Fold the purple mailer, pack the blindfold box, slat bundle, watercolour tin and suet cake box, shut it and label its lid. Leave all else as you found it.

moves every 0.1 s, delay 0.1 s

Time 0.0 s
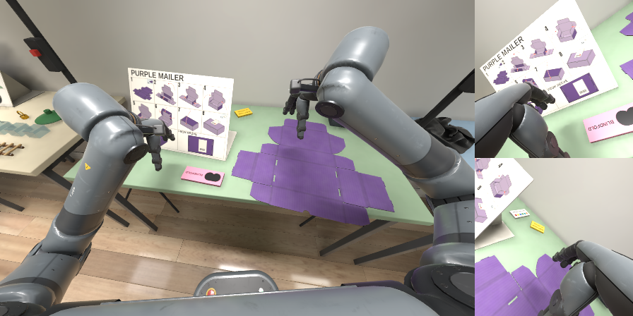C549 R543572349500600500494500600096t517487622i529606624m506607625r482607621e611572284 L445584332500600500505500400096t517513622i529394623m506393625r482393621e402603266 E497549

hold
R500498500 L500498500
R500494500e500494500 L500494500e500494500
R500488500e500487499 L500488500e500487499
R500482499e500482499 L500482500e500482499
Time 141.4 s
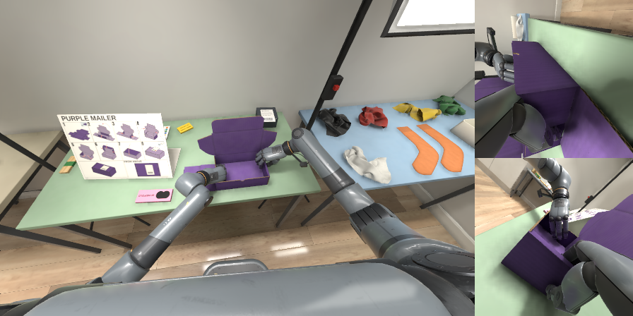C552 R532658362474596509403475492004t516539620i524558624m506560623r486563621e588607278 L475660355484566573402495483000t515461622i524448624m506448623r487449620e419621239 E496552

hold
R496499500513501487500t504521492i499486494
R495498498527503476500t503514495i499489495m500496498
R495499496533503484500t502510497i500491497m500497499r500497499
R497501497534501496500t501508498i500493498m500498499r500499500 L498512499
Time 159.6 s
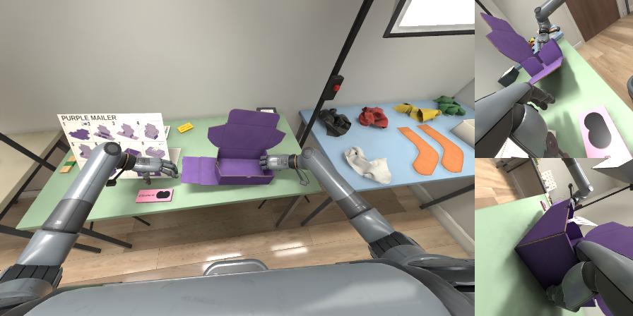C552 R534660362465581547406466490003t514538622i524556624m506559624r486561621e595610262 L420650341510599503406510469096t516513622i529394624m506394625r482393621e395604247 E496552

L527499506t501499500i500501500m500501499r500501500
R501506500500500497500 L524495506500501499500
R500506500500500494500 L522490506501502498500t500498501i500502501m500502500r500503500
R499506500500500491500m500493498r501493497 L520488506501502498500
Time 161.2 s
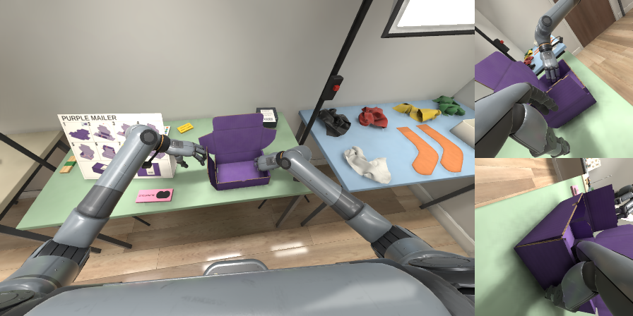C552 R532660362499585553401505490003t516536623i524554623m506556623r487556620e597608265 L454633349510599510403512478047t518476625i527417627m506409625r483402621e401606259 E496552

Lt499525498m500492499
Lm500494499
hold
Lm500497500
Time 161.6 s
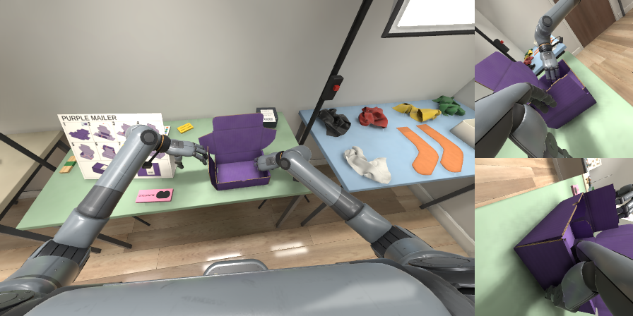C552 R532660362499585553401505490003t516535623i524554623m506556623r487556620e597608265 L454633348510599510403512478084t517503624i528403625m506402624r483402621e401606259 E496552

L500502503
L500502504m500499500
hold
R501512500 L501502503500500500500m500501500
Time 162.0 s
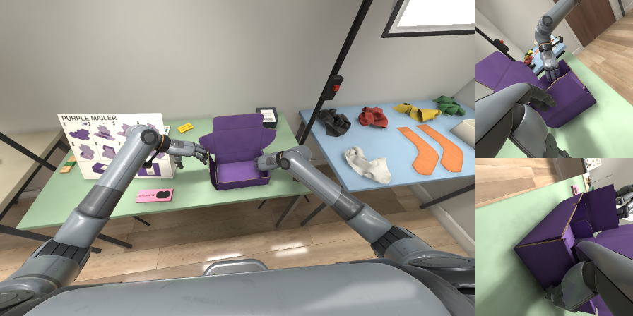C552 R532660362499585553401505490003t516535623i524554623m506556623r487556620e597608265 L454634349510599510403512478086t517504623i528403625m506400624r483402621e401606259 E496552

hold
Lm500501500
L507500504501500501500t500498500i500501500r500502500
L518497506503501502500t500493501i500504500m500502500
L526496508504502504500t501484501i499509501m500505500r500503500
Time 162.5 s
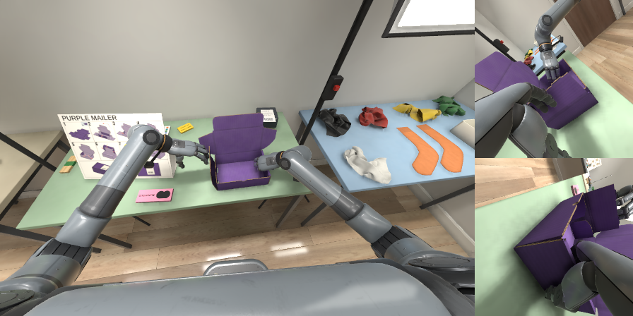C552 R532660362499585553401505490003t516535623i524554623m506556623r487556620e597608265 L457633350509599513403511479082t517502624i528404625m506402624r483404621e403606260 E496552

L528497508504502504500t501473500i499515501m500508500e512503511
L528499508503502504500t501480499i499512500m500507500r500503500e513504512
L527502507501501505500t500510499i500496499m500500501
L525506506499500505500t499516499i501493499m500499500r500504500
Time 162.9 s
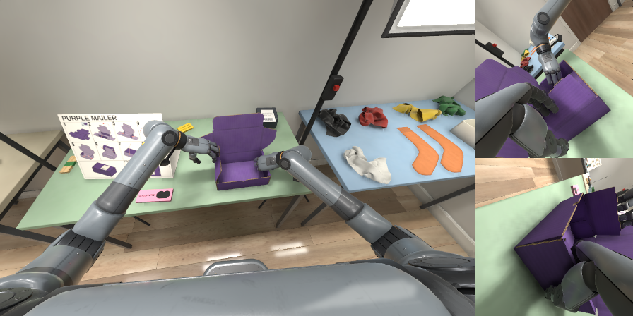C552 R532660362499585553401505490003t516535623i524554623m506556623r487556620e597608265 L469632352502599516402505482051t518481624i527417625m506412625r483407621e408607266 E496552

L523509506498500505500
L520512505498500503500t500503500i500499500m500502500r500505500
L516516505t500499500
L513519504499500500500t500498500i500500499m500501500r500504500
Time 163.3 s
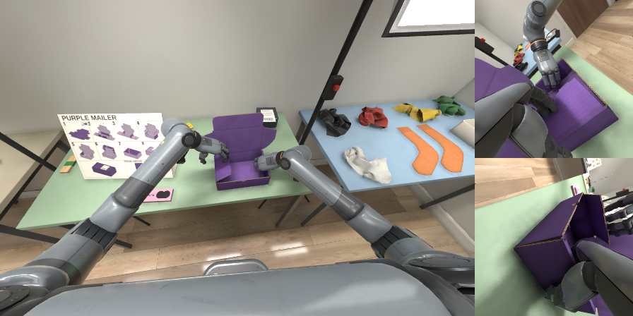C552 R532660362499585553401505490003t516535623i524554623m506556623r487556620e597608265 L477635354498599514402500481067t517495624i527414625m506411625r484411621e411607270 E496552

L510520503498500500500t500493500i500502500
L507520503t500487500i500506500m500503500
L503521503499500500500t500499500i500498500m500502500
L500521502499500500500t500501500i500498500m500501500r500502500
